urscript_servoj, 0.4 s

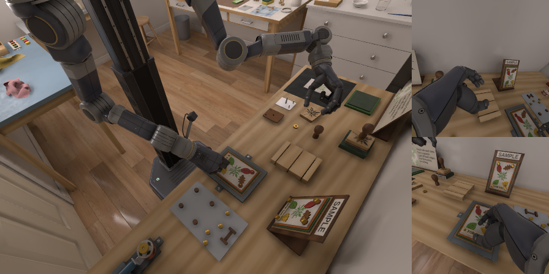R joints -35 -8 22 91 32 -41 5, 432 -37 852, 0 54 -84, 100 7 4, 13, tips 15 27 124, 15 67 125, 6 43 74, -9 40 66, -22 39 60. L joints -6 50 71 62 14 -94 -32, 595 241 1001, 1 -80 -60, -100 -1 0, 40, tips 15 -20 124, 24 -74 126, 7 -75 126, -10 -40 66, -22 -39 60. Torso joints 701. Base. Camera 723 -316 1484, -50 39 -77, 71 70 -11
servoj([-0.6172, -0.1412, 0.3813, 1.5938, 0.5590, -0.7118, 0.0918]) # right
rq_move(221) # right
set_thumb([0.015, 0.027, 0.124]) # right
set_index([0.015, 0.067, 0.125]) # right
set_middle([0.006, 0.043, 0.074]) # right
set_ring([-0.009, 0.040, 0.066]) # right
set_little([-0.022, 0.039, 0.060]) # right
servoj([-0.0978, 0.8717, 1.2416, 1.0902, 0.2484, -1.6485, -0.5606]) # left
rq_move(149) # left
set_thumb([0.015, -0.020, 0.124]) # left
set_index([0.024, -0.074, 0.126]) # left
set_middle([0.007, -0.075, 0.126]) # left
set_ring([-0.010, -0.040, 0.066]) # left
set_little([-0.022, -0.039, 0.060]) # left
set_torso([0.701])
set_base([0.000, 0.000, 0.0000])

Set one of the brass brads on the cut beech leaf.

servoj([-0.5647, 0.0721, 0.4828, 1.6087, 0.4295, -1.0980, -0.2881]) # right
rq_move(220) # right
set_index([0.015, 0.066, 0.125]) # right
set_middle([0.006, 0.044, 0.074]) # right
set_ring([-0.010, 0.040, 0.066]) # right
set_little([-0.021, 0.039, 0.059]) # right
servoj([-0.0998, 0.8709, 1.2418, 1.0942, 0.2486, -1.6498, -0.5602]) # left
set_little([-0.021, -0.039, 0.059]) # left
set_base([0.000, 0.000, 0.0001])
